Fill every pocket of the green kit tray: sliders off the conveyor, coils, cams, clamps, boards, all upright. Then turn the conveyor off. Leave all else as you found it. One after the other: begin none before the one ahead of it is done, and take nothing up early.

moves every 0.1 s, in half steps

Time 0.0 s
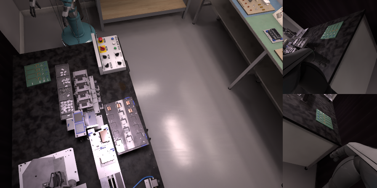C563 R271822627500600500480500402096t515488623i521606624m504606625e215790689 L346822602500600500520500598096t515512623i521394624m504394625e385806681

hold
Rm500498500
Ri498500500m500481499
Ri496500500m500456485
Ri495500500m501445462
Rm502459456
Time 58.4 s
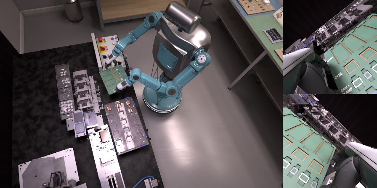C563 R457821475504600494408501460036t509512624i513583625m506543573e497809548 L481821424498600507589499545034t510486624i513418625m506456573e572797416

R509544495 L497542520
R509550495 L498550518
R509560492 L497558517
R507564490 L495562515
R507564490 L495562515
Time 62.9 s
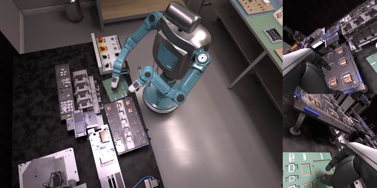C563 R467848439502600499464500407006t515532625i515562626m506544574e495807531 L502800408499600501577500564039t515490624i515416625m506456574e581786395

R508502473500488500500
R503500486500494500500
hold
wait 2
R500502500 L501500499
L504502499504500499500
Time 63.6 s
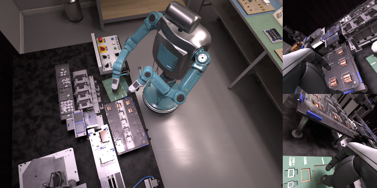C563 R468848436501600499468500405006t515531625i515562626m506544574e495806528 L502800408499600501577500564039t515490624i515416625m506456574e581786395

L510506496508500500500
L514510492511502500500e520522503
L520514489516502502500e525532506
L527516485518502502500e532536508
L533518477520502503500e539538507
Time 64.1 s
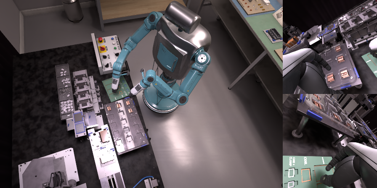C563 R468848436501600499468500405006t515531625i515562626m506544574e495807528 L506802406498599511578494562039t515490624i515416625m506456574e586792396

L540520473523500504500e548540510
L549522468522498506500e555544512
L558524459521498508500e563544515
L568526453520498509500e572544518
L579526447517494509500e577540521
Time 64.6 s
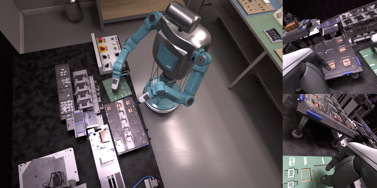C563 R468848436501600499468500405006t515531625i515562626m506544574e495806528 L519808398492595531578487561039t515490624i515416625m506456574e602804400

L590526443514492509500e583538524
L600524439508492509500e588532527
L611522440504490507500e592524528
L618518441498490507500e597516530
L625512443493490504500e598510531
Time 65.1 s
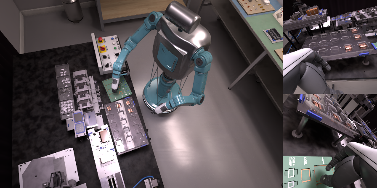C563 R468848436501600499468500405006t515531625i515562626m506544574e495807528 L545814383481591538575488565039t515490624i515416625m506456574e627812407

L629506450489490502500e595502534
L629500462486492500500
L627496474486496494500
L621490485485500492500
L615484494483502491500e578476536
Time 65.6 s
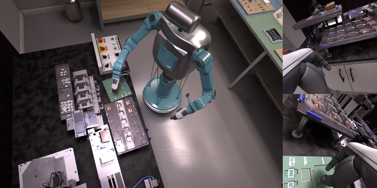C563 R468848436501600499468499405006t515531625i515562626m506544574e495807528 L582814372479595524571497571039t515490624i515416625m506456574e651810418

L606480499483502488500e575470534
L595476502483504485500e567468530
L582474503483506485500e557466526
L571474505485506487500e552468523
L559474508485506487500e543470520
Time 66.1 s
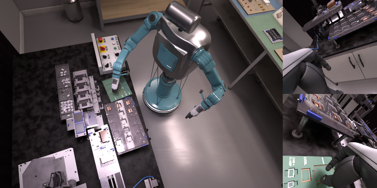C563 R468848436501600499468500405006t515531625i515562626m506544574e495807528 L605808372489599510573501569039t515490624i515416625m506456574e668802427

L548476507488506487500e536472515
L537480504490506490500e528474512
L527484505493504493500e521480508
L517488503495502494500e514486506
L510494502
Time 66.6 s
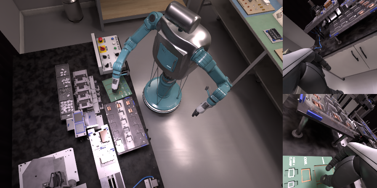C563 R468848436501600499468500405006t515531625i515562626m506544574e495807528 L617803373499600501576500565039t515490624i515416625m506456574e675796430

hold
hold
hold
Ri500502500
Rt500493501i499509502
Rt500479502i499524502
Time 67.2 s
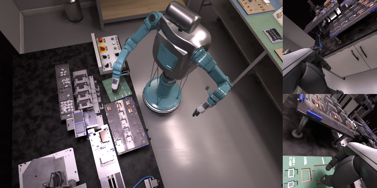C563 R468848436501600499468500405009t515530625i515564626m506544574e495806528 L617802373500600500576500565039t515490624i515416625m506456574e675796430

Rt500466500i499534500
Rt500465497i500533496
Rt500475496i501521496
hold
hold
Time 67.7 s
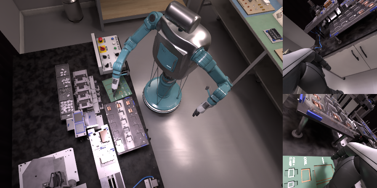C563 R468848436501600499468500405070t515489623i515604624m506544574e495806528 L617802373500600500576500565039t515490624i515416625m506456574e675796430

hold
hold
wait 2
R500482500t500509502i500491502
R496462498500498500500t500515502i500485502
R477446499501498501500t500515500i500484498
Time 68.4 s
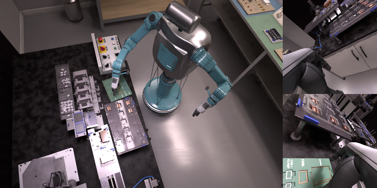C563 R467843436501600499469500405055t515498625i515594626m506544574e494805528 L617802373500600500576500565039t515490624i515416625m506456574e675796430

R458436496501496501500t500511496i500488493
R441428495503496503500t500509490i500490485
R429426495503496503500t501511483i501490485
R424426495501496504500t501509486i501490490
R422428496500496503500t501511491i501490496
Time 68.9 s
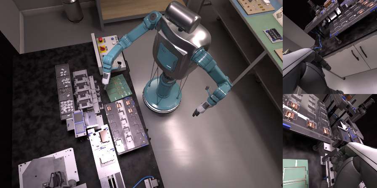C563 R450824435498600501472500404029t516516608i516575608m506544574e485794522 L617802373500600500576500565039t515490624i515416625m506456574e675796430

R421430495500496503500t501511497i501490499
R420432493501496504500t501511499i501495500
R424440495501496504500t501509500i501495500
R432450495501496504500i500496500
R446470495t499497500i500497499
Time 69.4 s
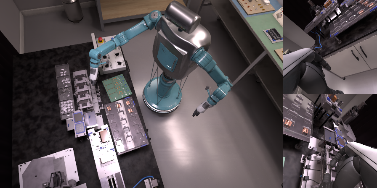C563 R430808433496600501476500403010t518529607i517565608m506543574e478777512 L617802373500600500576500565039t515490624i515416625m506456574e675796430

R459486497t500501498i502491497m500500498
R479496498t500500499i500499500m500501500
Rt501503500m500500501
Rt500505499i500498500m500500499
Rt500501501i500501501m500500501
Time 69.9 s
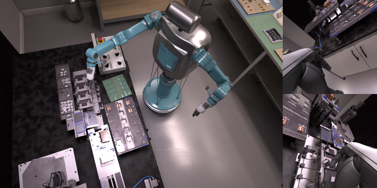C563 R426807433495600501476500403006t518531606i518561607m506544573e477772509 L617803373500600500576500565039t515490624i515416625m506456574e675796430

R499502501
R498502507m500500501 B501500501
R500500514 B502500503
R499500523500502500500 B504501506
R499500531500504500500 B506502509
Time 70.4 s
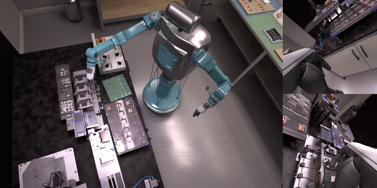C563 R426807433495600501476500403008t518530607i518563608m506544574e476774510 L618802373500600500575500566039t515490624i515416625m506456574e675796430

R500500538500504500500 B508502511
R499500545500506500500 B510503512
R498502554500506500500 B511503514
R499502561501506499500 B512503516
R499500566501508499500 B513503517
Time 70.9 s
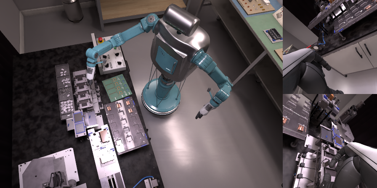C563 R426807433495600501476500403008t518530607i518563608m506544574e470780512 L622802369500600500571500570039t515490624i515416625m506456574e676796430

R499500569500508500500 B514504518
R499500572500508500500 B515504519
R501500574501508499500 B515504520
R499500575501508499500 B515505520
R499500575500508500500 B515505519
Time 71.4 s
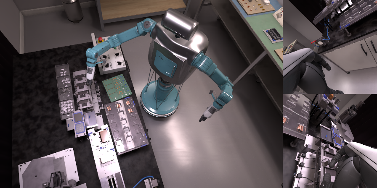C563 R426807433494600501476500403008t518530607i518563608m506544574e464785514 L627802364500600500566500575039t515490624i515416625m506456574e676796429

R501500574500508500500 B515504519
R499502572501508499500 B514504519
R499502569500508497500 B513504518
R501500562501506499500 B512503517
R501498557500506500500 B512503515
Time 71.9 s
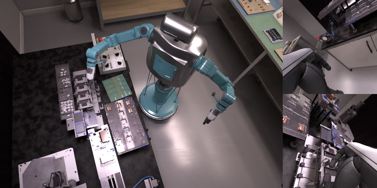C563 R426807433495600502476500403008t518530607i518563608m506544574e459786517 L633803361500600500561500579039t515490624i515416625m506456574e677796429

R498500551500506500500e503488555 B511503513
R497500544501504499500 B509502511
R499500537501504499500 B507502510
R500500530 B505502508
R501500518500502500500 B503501505
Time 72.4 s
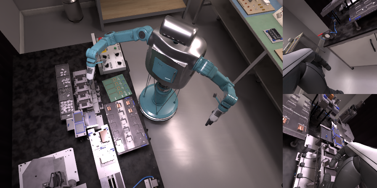C563 R426807433495600502476500403008t518530607i518563608m506544574e457783519 L636803358500600500557500582039t515490624i515416625m506456574e678796428

R500500508
R498500504
hold
hold
hold
R489490505
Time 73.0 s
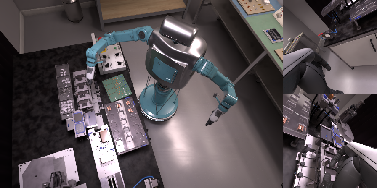C563 R425807434495600502476500403008t518530607i518563608m506544574e457783519 L636803358500600500557500582039t515490624i515416625m506456574e678796428

R474482513500502500500
R453482523500504503500
R435484531500504503500
R420488537500504503500
R411492542501506501500
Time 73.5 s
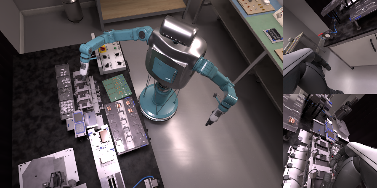C563 R412803440494600502473500404008t518530607i518563608m506544574e455779520 L636802358500600500557500582039t515490624i515416625m506456574e678796428

R407496544501506501500
R408500542500506503500
R409504544501506504500
R409506544501506504500
R415510538501506504500
